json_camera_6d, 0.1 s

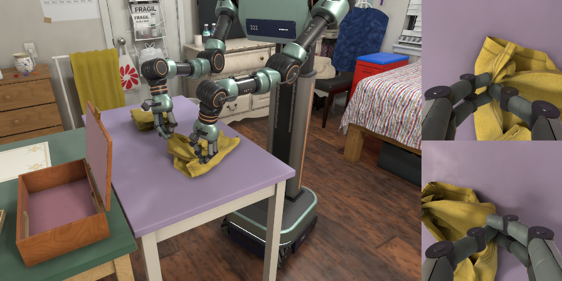R -153 -18 1074, 17 97 19, -77 1 63, 0, tips 0 -2 142, 12 2 143, -12 6 145. L -30 57 997, -14 81 56, -80 -43 42, 0, tips 0 5 143, 12 -8 145, -12 -5 144. Base. Camera 563, -3 -89 -46
{"right": {"position": [-0.153, -0.018, 1.074], "rotation": [-0.611, 0.255, -0.750, -0.773, 0.013, 0.634], "gripper": 0.000, "thumb": [0.000, -0.002, 0.142], "index": [0.012, 0.002, 0.143], "middle": [-0.012, 0.006, 0.145]}, "left": {"position": [-0.030, 0.057, 0.997], "rotation": [-0.579, 0.393, -0.715, -0.803, -0.426, 0.416], "gripper": 0.000, "thumb": [0.000, 0.005, 0.143], "index": [0.012, -0.008, 0.145], "middle": [-0.012, -0.005, 0.144]}, "base": [0.000, 0.000, 0.000]}

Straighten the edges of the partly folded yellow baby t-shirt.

{"right": {"position": [-0.153, -0.017, 1.076], "rotation": [-0.611, 0.255, -0.750, -0.773, 0.012, 0.634], "gripper": 0.000, "thumb": [0.000, 0.015, 0.131], "index": [0.012, -0.010, 0.137], "middle": [-0.012, -0.012, 0.136]}, "left": {"position": [-0.030, 0.057, 0.998], "rotation": [-0.579, 0.393, -0.715, -0.803, -0.426, 0.416], "gripper": 0.000, "thumb": [0.000, -0.014, 0.131], "index": [0.012, 0.010, 0.136], "middle": [-0.012, 0.010, 0.136]}, "base": [0.000, 0.000, 0.000]}
